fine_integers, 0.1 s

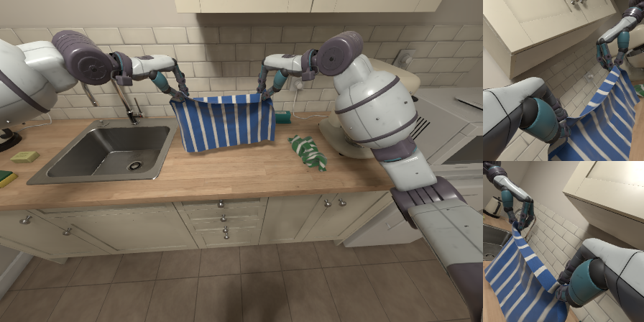R 777 -134 1212, 35 30 -89, 68 57 46, 0, tips 22 44 154, 30 63 155, 5 61 154. L 779 152 1217, 37 -31 -88, -68 56 -48, 0, tips 21 -47 154, 29 -65 155, 6 -65 155. Base. Head -5 45. Camera 196 -7 1448, 70 -6 -71, -9 -100 0
77677,-13398,121177,12081,26104,6419,0,2166,4352,15395,2976,6291,15499,528,6088,15432,77905,15209,121708,-12156,25878,-6621,0,2092,-4680,15430,2948,-6479,15547,611,-6478,15491,0,0,0,-860,7855

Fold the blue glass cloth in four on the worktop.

79027,-13386,121605,11950,25876,6746,0,2251,5908,14931,2914,5291,15131,578,5717,15248,79150,15188,122032,-12026,25669,-6881,0,2243,-6319,14892,2890,-5255,15088,638,-5983,15290,13,0,-1,-862,7848
